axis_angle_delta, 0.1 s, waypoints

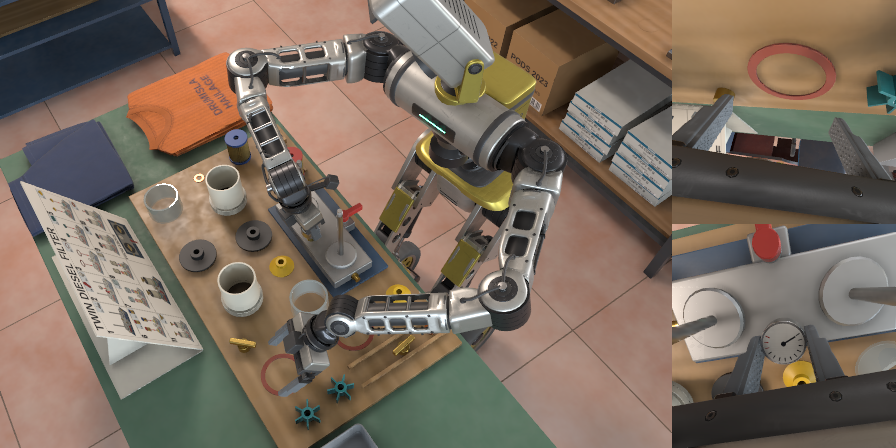R 380 -99 92, -19 2 -98, 11 99 0, 42. L 632 101 62, 57 -30 -77, 48 88 0, 101. Base. Camera 849 550 1262, -37 -43 -82, -74 67 -2

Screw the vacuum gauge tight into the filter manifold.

right position: -0.1 -0.1 0.0; rotation: 0.00 0.00 -1.00 39.0; gripper: 3.4
left position: 0.0 0.0 0.0
base: 0.0 0.0 0.1
